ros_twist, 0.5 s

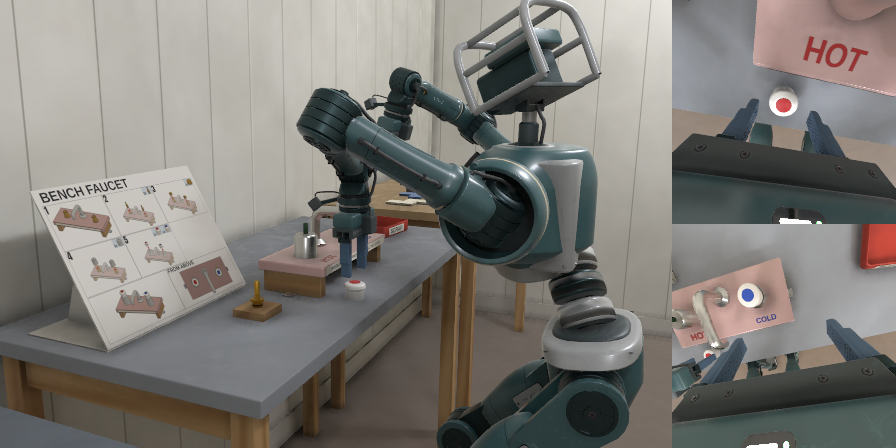R 406 -206 249, 26 -1 -96, -4 -100 0, 110. L 354 94 68, 0 0 -100, -2 -100 0, 66. Base. Camera -166 1305 434, 41 -89 -20, -91 -42 0

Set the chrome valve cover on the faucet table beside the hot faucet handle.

right_twist: {linear: {x: 0.000, y: 0.000, z: 0.000}, angular: {x: 0.00, y: 0.00, z: 0.00}}
right_gripper: {position: 0.110}
left_twist: {linear: {x: 0.116, y: -0.028, z: 0.174}, angular: {x: 0.00, y: -0.01, z: 0.00}}
left_gripper: {position: 0.072}
cmd_vel: {linear: {x: 0.000, y: 0.000}, angular: {z: 0.000}}
